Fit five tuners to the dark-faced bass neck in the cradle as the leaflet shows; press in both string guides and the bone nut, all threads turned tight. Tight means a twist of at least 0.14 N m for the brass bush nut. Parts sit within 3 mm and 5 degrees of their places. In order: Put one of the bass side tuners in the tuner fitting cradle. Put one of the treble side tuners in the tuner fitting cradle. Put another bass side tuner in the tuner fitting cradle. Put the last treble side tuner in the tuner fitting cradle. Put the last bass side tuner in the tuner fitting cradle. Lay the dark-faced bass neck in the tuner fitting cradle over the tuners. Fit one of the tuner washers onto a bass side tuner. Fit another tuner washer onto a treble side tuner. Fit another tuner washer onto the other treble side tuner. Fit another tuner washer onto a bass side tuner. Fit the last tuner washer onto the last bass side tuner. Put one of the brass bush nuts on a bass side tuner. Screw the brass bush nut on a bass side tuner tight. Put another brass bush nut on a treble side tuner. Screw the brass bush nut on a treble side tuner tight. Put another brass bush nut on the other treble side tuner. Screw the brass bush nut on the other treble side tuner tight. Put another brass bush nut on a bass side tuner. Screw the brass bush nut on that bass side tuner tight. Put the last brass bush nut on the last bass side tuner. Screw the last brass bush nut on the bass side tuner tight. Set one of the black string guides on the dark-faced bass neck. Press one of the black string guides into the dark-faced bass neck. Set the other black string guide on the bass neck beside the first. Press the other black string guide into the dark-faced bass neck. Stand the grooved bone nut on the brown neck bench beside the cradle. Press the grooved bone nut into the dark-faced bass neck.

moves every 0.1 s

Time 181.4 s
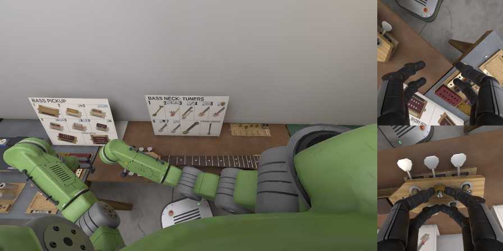C557 R431676310505598520403500525014t518485646i518515646m482506643r482493643e500627272 L374658289500600500422500437055t519536647i518464647m482464647r482535647e432614242 E484557

R507499498500556500500t500508497i500488495m500495498r500505498
R505495498500536500500t500503499i500496499m500498499r500502499
R502491499500510500500t500499500i500501500m500501500r500499500
R499488501500480500500i500501500m500501500
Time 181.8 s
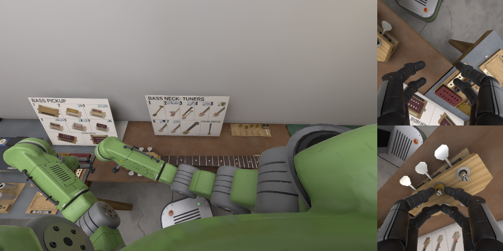C557 R432674310512598516419500559015t518484647i518515646m482507643r482492643e497624273 L374658288500600500422500437055t519536647i518464647m482464647r482535647e433614241 E484557

R497489501500457500500t500499500i500502500m500502500r500498500
R496494501500446500500t500496500i500504500m500508501r500493501
R494498500500444501500t500497500m500510502r500491502
R494499499500445501500m500509503r500491503
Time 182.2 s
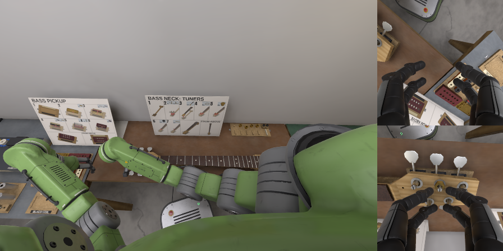C557 R429672310499598520400500495021t518481647i518518646m482513644r482487644e501626272 L374658288500600500422500437055t519536647i518464647m482464647r482535647e432614241 E484557

R495500498500444500500m500506502
R495500497500445500500i500501500m500504501r500496501
R496500495500445501500
R497499494500445501500
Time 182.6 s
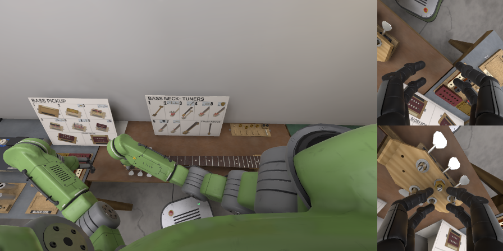C557 R426672309483598511443500418023t518481647i518520646m482519646r482481646e506628272 L374658288500600500422500437055t519536647i518464647m482464647r482535647e432614241 E484557

R499499493500445500500
R500499493500444500500
R501499493500444501500
R502499493500444501500
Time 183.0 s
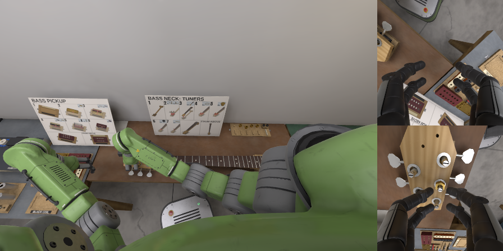C557 R426671305480598495521500402023t518481647i518520646m482520646r482480646e506627274 L374658288500600500422500437055t519536647i518464647m482464647r482535647e432614241 E484557

R503499493500445500500
R505499494500445500500
R506499495500444501500
R507499496500444501500
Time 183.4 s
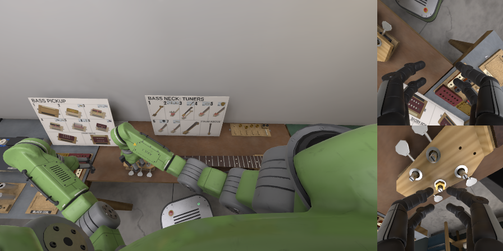C557 R428672303489598482586500449023t518481647i518520646m482520646r482480646e503622278 L374658288500600500422500437055t519536647i518464647m482464647r482535647e432614241 E484557

R507499497500445500500
R507499498500445500500
R507499499501444500500
R508499500501444500500
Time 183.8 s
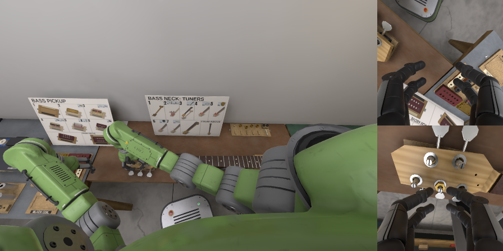C557 R430672302504598480598500517023t518481647i518520646m482520646r482480646e497615280 L374658288500600500422500437055t519536647i518464647m482464647r482535647e432614241 E484557

R507499502500445500500
R507499503500445500500
R506500504500444500500
R505502505500444500500
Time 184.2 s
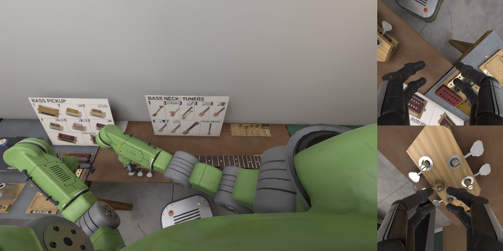C557 R433672304519598491546500589023t518481647i518520646m482520646r482480646e493608279 L374658288500600500422500437055t519536647i518464647m482464647r482535647e433614241 E484557

R503505505500448500500
R502508503500467500500
R502509501t500503500i500498500m500498500r500501500
R502506500t500505500i500495500m500496500r500504500
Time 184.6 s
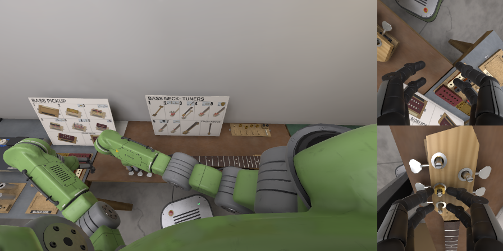C557 R434675306521598498508500600021t518482647i518519646m482519646r482481646e492607278 L374658288500600500422500437055t519536647i518464647m482464647r482535647e433614241 E484557

Rt500505500m500496500
R501500499500500501500t501500500i500495500m500496500r500504501
Rm500496500r500504500
Rt500504498i500496498m500497499r500502499
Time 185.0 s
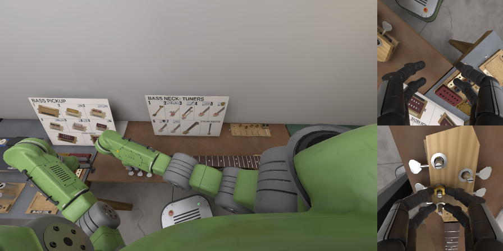C557 R434676306520598498508500600017t519483647i518516647m482514646r482485646e492608278 L374658288500600500422500437055t519536647i518464647m482464647r482535647e432614241 E484557

Rt500510496i500490496m500492496r500508496
R501500499500504500500t500514495i500485493m500487494r500513494
R500500497500525500500i500484494m500488495
R499499494500547500500m500493497
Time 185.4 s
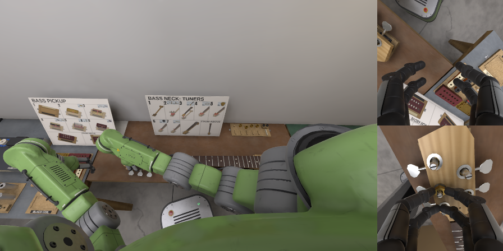C557 R433676305520598493532500595014t518485646i518515646m482506642r482493643e492608278 L374658288500600500422500437055t519536647i518464647m482464647r482535647e432614242 E484557

R498499494500558500500
R497500495500559500500
R496500496500560500500i500483493
R495500496500560500500
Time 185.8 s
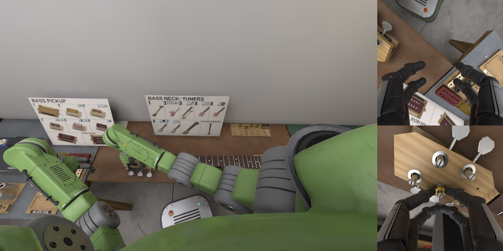C557 R432676303510598482589500547014t518485646i518515646m482506642r482493643e495614280 L374658288500600500422500437055t519536647i518464647m482464647r482535647e432614241 E484557

R494500498500560500500
R494500499500560500500
R494500501500560500500
R495500502500560500500
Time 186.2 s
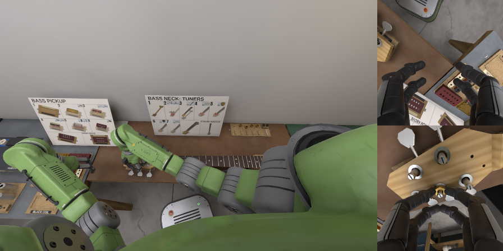C557 R428676303490598482588500452014t518486646i518515646m482506642r482493643e501621278 L374658288500600500422500437055t519536647i518464647m482464647r482535647e432614241 E484557

R496500504500560500500
R496500505500561500500
R498500505500560500500
R499500506500560500500
